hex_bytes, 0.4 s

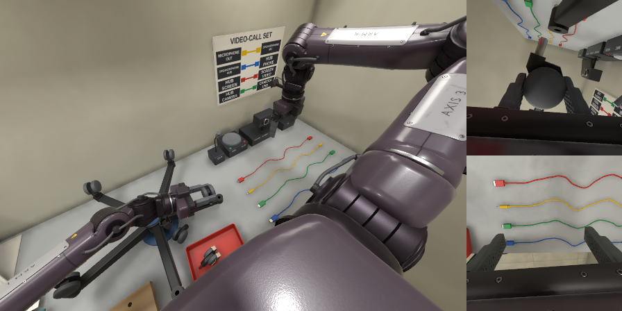R 195 378 495, 0 100 0, 78 0 63, 110. L -87 500 281, 83 31 47, -53 16 83, 49. Base. Camera 686, 0 74 68, 100 0 0

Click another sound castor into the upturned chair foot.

8008058028008008000008219039EF74E74866EA3D800800800
